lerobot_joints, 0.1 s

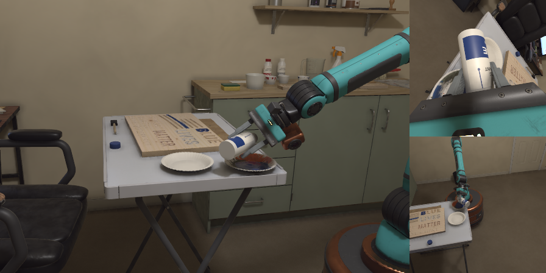R joints 0 -12 128 -29 12 151, 672 -27 78, 80 -11 -59, 46 -54 71, 52. Camera 1026 918 413, -25 -92 -30, -97 25 3
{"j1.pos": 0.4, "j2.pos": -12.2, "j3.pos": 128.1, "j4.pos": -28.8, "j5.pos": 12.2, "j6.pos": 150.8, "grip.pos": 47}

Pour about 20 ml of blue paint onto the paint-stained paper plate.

{"j1.pos": -0.1, "j2.pos": -11.9, "j3.pos": 127.6, "j4.pos": -29.8, "j5.pos": 14.2, "j6.pos": 150.8, "grip.pos": 41}
